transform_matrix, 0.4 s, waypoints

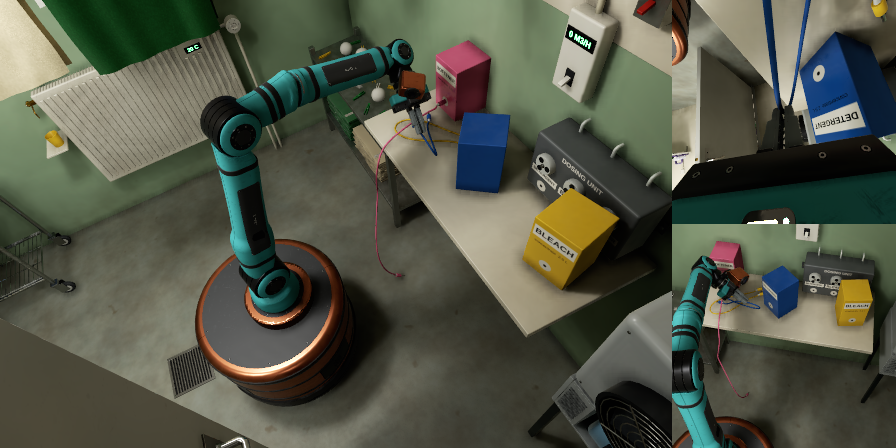R 665 173 951, 12 -73 -67, 99 16 0, 4. Base. Camera 434 -787 1888, -6 59 -80, 97 -15 -19
matrix: -0.102 0.988 0.118 0.665 0.665 0.156 -0.730 0.173 -0.740 0.004 -0.673 0.951; gripper: 0.004
base: 0.000 0.000 0.000

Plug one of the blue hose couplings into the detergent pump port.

matrix: -0.081 0.994 0.069 0.611 0.749 0.106 -0.653 0.076 -0.657 -0.001 -0.754 0.886; gripper: 0.000
